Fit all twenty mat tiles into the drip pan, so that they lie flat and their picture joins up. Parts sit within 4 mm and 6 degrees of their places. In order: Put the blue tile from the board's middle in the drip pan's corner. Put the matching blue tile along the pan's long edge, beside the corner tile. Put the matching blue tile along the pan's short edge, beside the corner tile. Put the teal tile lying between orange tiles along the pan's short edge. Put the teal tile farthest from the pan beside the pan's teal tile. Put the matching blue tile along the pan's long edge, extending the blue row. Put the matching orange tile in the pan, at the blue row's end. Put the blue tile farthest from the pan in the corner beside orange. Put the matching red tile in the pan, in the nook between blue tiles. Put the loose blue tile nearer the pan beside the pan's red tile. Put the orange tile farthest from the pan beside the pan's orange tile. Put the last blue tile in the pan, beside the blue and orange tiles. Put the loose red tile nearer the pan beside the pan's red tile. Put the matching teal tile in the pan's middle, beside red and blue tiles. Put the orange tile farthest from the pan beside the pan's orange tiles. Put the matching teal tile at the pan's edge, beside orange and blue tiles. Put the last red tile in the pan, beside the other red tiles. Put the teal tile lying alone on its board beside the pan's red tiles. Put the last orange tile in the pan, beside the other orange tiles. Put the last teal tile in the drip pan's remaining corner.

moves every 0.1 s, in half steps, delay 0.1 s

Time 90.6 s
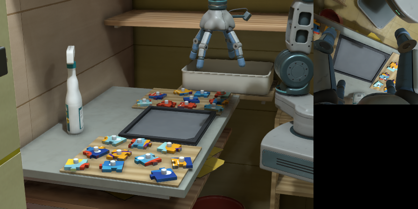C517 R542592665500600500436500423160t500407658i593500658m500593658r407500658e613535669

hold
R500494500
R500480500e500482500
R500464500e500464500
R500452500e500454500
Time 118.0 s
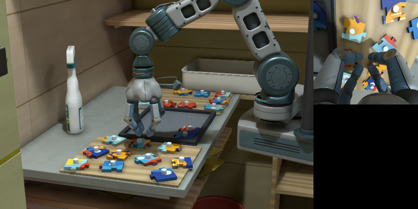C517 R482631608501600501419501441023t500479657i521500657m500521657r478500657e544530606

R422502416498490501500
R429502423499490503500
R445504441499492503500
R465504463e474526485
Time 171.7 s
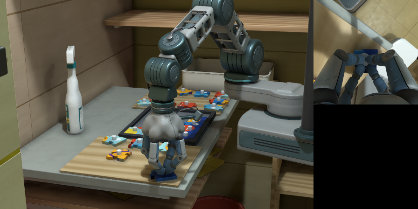C517 R497644569500600500452500412011t500485654i514500654m500515654r486500654e534546622

Rt500501499
hold
hold
hold
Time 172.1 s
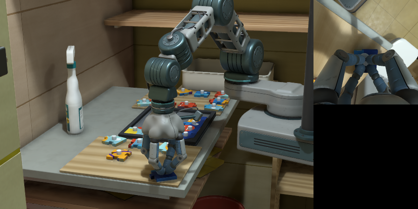C517 R497644569500600500452500412010t500485654i514500654m500514654r486500654e534546622

R500498500
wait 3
R502496499
R502490499
R500482500
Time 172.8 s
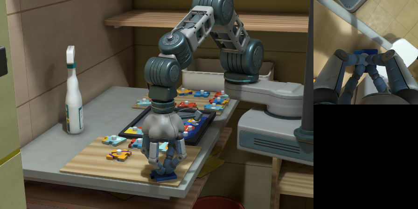C517 R497643569500600500452500412010t500485654i514500654m500514654r486500654e534546622

R499474503
R503470512500498500500
R509468527500494500500
R519472555500488500500
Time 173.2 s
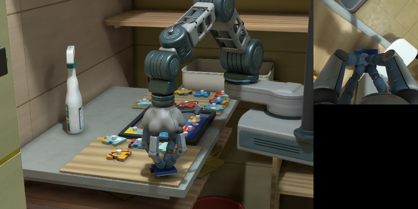C517 R497638570500600500453500412010t500485654i514500654m500514654r486500654e535543624

R526478584499482498500
R533486612499476498500
R539492627502470499500
R542496632502470499500
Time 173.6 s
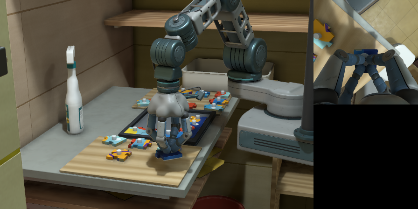C517 R502634586500600499464500407010t500485654i514500654m500514654r486500654e541536637

R542498632502470499500
R542500632501470497500
R543500634501470497500
R541498635502470499500
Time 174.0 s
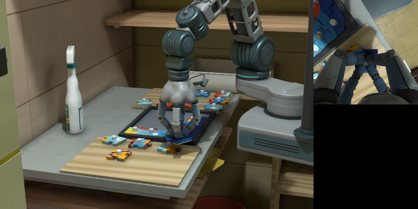C517 R510633614500600500485500401010t500485654i514500654m500514654r486500654e553529656

R540498633500470500500
R542500632502470499500
R542500632502470499500
R542498632502470499500
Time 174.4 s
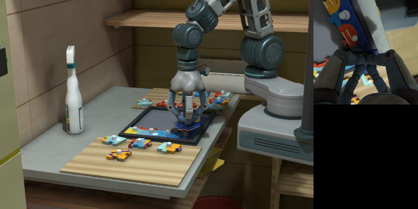C517 R518633642500600500507500400010t500485654i514500654m500514654r486500654e568525671

R542498632502470499500
R542500632502470499500
R538502629502470499500m500494497
R536504617502472499500t500501500
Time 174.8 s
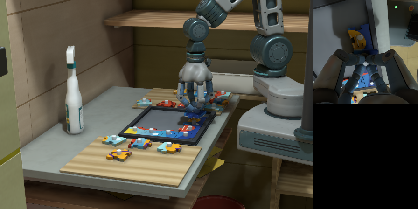C517 R526633670500600500528500404010t500485654i514500654m500514654r486500654e582523680

R531508600502476499500
R522512569502484499500
R512512540500490500500
R505508517
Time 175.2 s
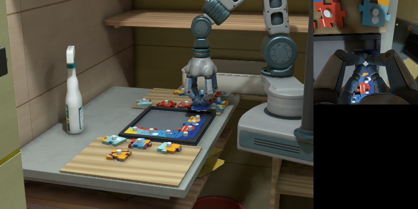C517 R532635690501600500543500410010t500485655i514500654m500514654r486500654e587523684

R500502506
hold
hold
hold
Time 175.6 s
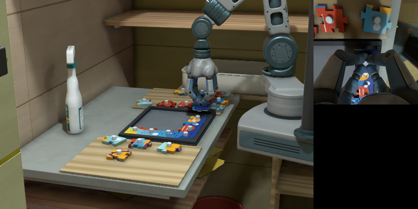C517 R533636693501600500545499411010t500485655i514500654m500514654r486500654e586524684

R499514498502498499500
R499526498
R500528500500498500500
R503518501
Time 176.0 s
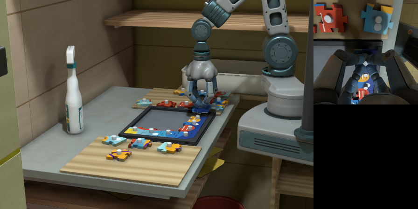C517 R533639693501600500546500411010t500485655i514500654m500514654r486500654e584524685

R503514501e497508503
R500512500
R502512499
R500510500t500502499
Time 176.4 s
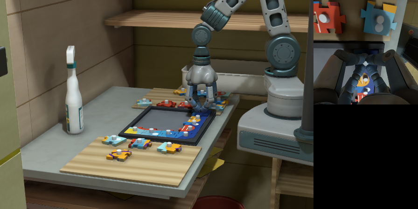C517 R533642693501600500546500411010t500485655i514500654m500514654r486500654e582525685

hold
hold
hold
Rt500501500i497500499m500497499r503500499
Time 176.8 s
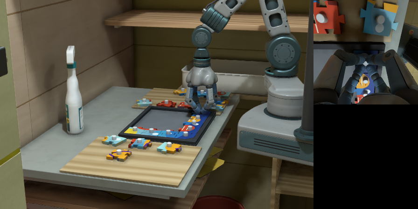C517 R533644693501600500546500411010t500485655i514500654m500514654r486500654e581526685

Rt500500501i501500500m500501500r501500500
R500492500t500499500r499500500
R500480500
R497464503t500500499
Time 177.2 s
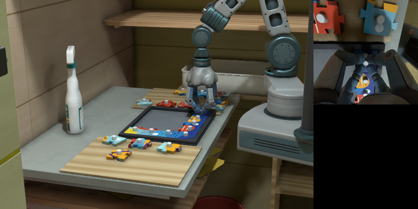C517 R533643693501600500546500411012t500485655i516500655m500516655r485500655e582525685

R496452510
R488452529
R478460550t500497501i503500501m500502501r498500501
R469472571500502500500t500496502i504500502m500504502r496500502
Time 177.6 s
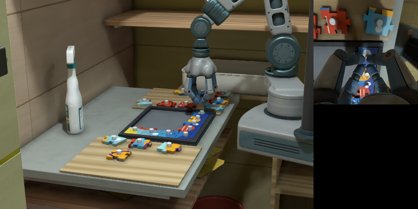C517 R532634695500600500546500411012t500485654i516500655m500516654r485500654e587524685

R464484586t500495502i504500502m500505502r495500502
R465494588t500497502i503500502m500504502r496500502
R468500578i502500501
R475504560t500499501i502500501
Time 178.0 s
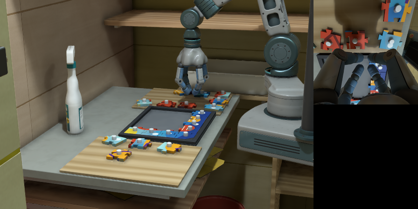C517 R524630712500600500546499411021t500480657i519500657m500520656r480500656e581526690

R484504539
R491504521
hold
hold
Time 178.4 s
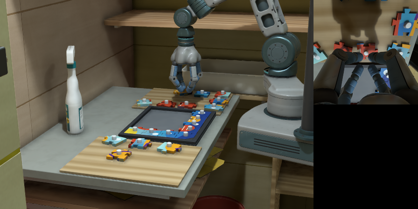C517 R520631721501600500546500411023t500479658i521500657m500521657r479500657e575528694

hold
R502518499
R504538498
R504548498
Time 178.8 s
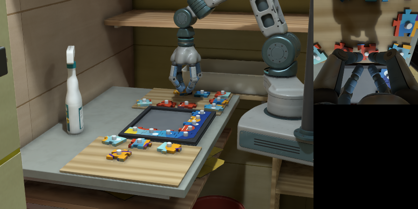C517 R520632721500600500546500411023t500479658i521500657m500521657r479500657e575528694

R502544499
R500536500
R500526500
R500514500
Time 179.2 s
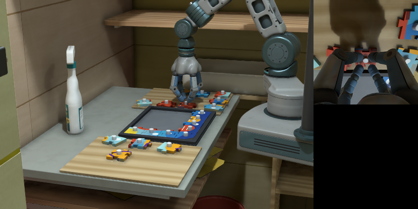C517 R521641721501600500546500411023t500479658i521500657m500521657r479500657e571531696

R500508500
hold
hold
Rt500505500i495500500m500496500r504500500
hold
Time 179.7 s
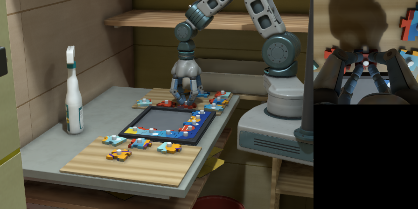C517 R521643721500600500546500411023t500479657i521500657m500521657r479500657e570531697

Rt500505500i495500500m500496500r504500500
Rt500500499i495500500m500496500r504500500
R501502497t500499500i495500500m500501500r504500500
Ri499500500m500501500r504500500
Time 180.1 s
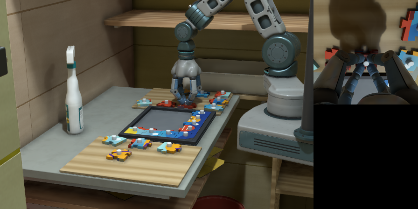C517 R521643721500600500545500411015t500483658i516500658m500517657r484500657e570531697

Rt500502500i497500499m500497499r502500499
Rt500505498i493500496m500492497r506500496
Rt500508496i488500493m500488494r511500494
Ri488500493m500488494r511500494
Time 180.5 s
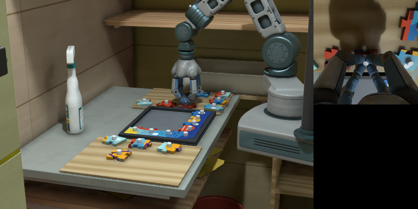C517 R521643721500600500546500411011t500485656i514500657m500515657r485500657e570531697

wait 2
R500496500
R500492500
R500482500t500504498
R500472500500502500500
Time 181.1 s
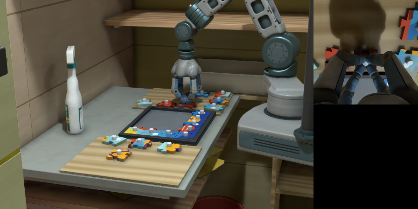C517 R521642721500600500546500411009t500486656i514500657m500515656r486500657e570531696

R498468494500508500500
R495466489500518500500
R492470475500536500500
R490476461500554500500
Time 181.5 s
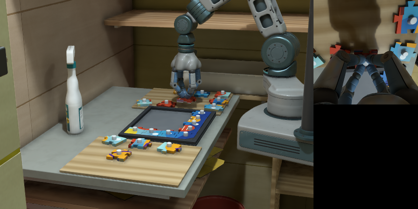C517 R520636719500600500537500407009t500486656i514500657m500515656r486500657e573529694

R487486447500572500500
R485494439499582498500
R485500437499586498500
R483500438500588500500e496498484
